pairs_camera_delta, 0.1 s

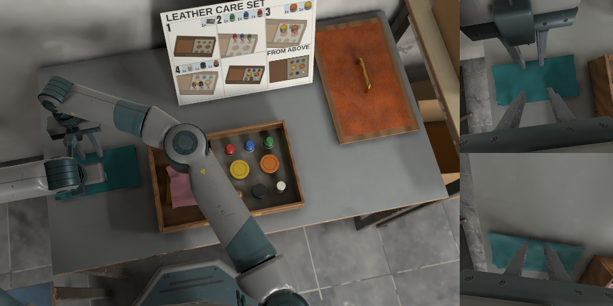R -400 1 1287, 5 55 84, 98 -19 7, 38. L -381 72 1234, -5 9 99, 98 -19 7, 53. Base. Camera 1264, 1 -30 -95

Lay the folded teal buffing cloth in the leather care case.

R: position x=+0 y=+5 z=+13 rotation rx=+0.0 ry=-0.1 rz=+0.0 | L: position x=+0 y=+0 z=+0 | base forward=+0 left=+0 turn_left=+0.0
